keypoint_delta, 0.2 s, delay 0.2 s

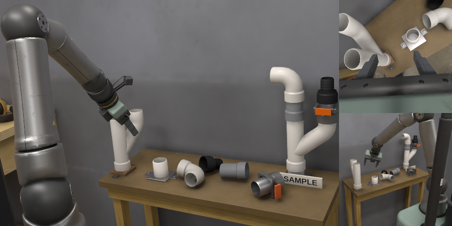R -188 474 1396, 32 85 42, 53 21 -82, 74. Base. Camera 1431, -3 30 95, 99 11 0

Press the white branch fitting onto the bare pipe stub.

R414489517505494506545460535 B500500500
